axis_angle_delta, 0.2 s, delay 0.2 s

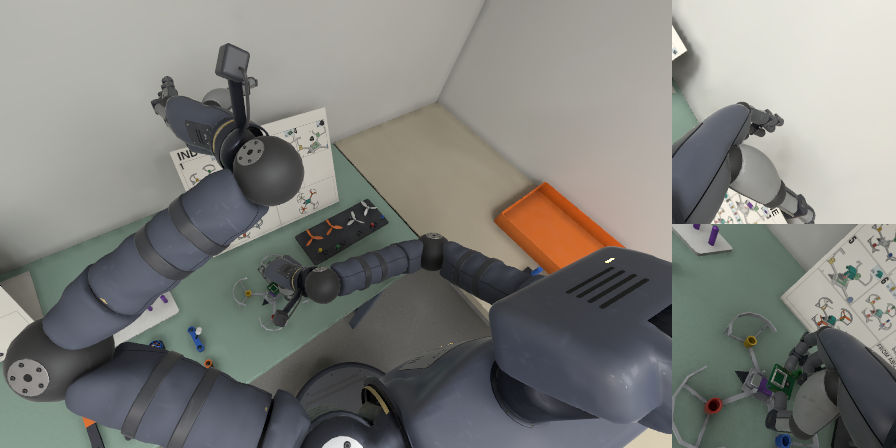R 427 180 37, 7 2 -100, 88 46 7, 17, tips 17 25 107, 17 68 108, 6 44 65, -10 42 57, -21 41 53. L 560 242 536, 90 -38 -20, -35 -92 18, 96, tips 15 12 123, 21 -106 124, 4 -106 125, -13 -107 122, -28 -104 102. Base. Camera 117 285 845, 45 -34 -83, -39 -91 16

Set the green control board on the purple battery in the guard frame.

right position: -0.2 0.3 -0.7; rotation: -0.35 0.92 0.16 3.2; gripper: 0.1; thumb: 0.0 0.3 -0.2; index: 0.0 -0.5 -0.2; middle: 0.0 0.0 0.0; ring: 0.0 0.0 0.0; little: 0.1 -0.1 0.1
left position: 0.0 -0.1 0.0; rotation: 0.15 -0.95 -0.28 0.1
base: 0.0 0.0 0.0
